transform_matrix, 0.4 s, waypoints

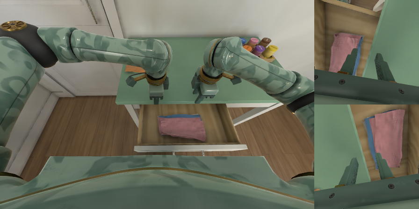R 408 -176 892, 0 -1 -100, -100 -1 0, 39. L 404 4 891, 0 0 -100, 100 3 0, 39. Base. Head 0 62. Camera 159 0 1286, 47 0 -88, 0 -100 0
right matrix: 0.010 -1.000 -0.002 0.408 -1.000 -0.010 -0.008 -0.176 0.008 0.003 -1.000 0.892; gripper: 0.039
left matrix: -0.029 1.000 0.001 0.404 1.000 0.029 0.001 0.004 0.001 0.001 -1.000 0.891; gripper: 0.039
base: 0.000 0.000 0.000
head: -0.001 1.081

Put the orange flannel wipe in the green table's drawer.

right matrix: 0.010 -1.000 0.002 0.526 -1.000 -0.010 -0.007 -0.088 0.007 -0.002 -1.000 0.893
left matrix: -0.030 1.000 0.001 0.524 1.000 0.030 0.003 0.092 0.003 0.001 -1.000 0.893
